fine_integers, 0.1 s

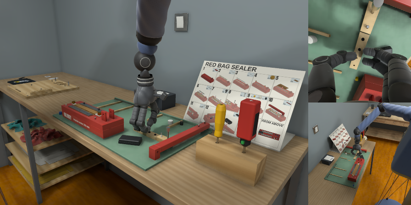R 706 -220 39, 4 2 -100, -91 -42 -5, 14, tips 0 -19 158, 15 17 160, -15 18 160. Camera 261 -917 406, 54 79 -30, 82 -57 0
70633,-21995,3897,-26145,16653,-382,1392,0,-1896,15836,1517,1733,15968,-1517,1759,15993

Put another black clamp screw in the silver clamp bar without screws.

70762,-21927,3354,-26147,16656,-382,1397,0,-1888,15837,1517,1724,15976,-1517,1783,16034
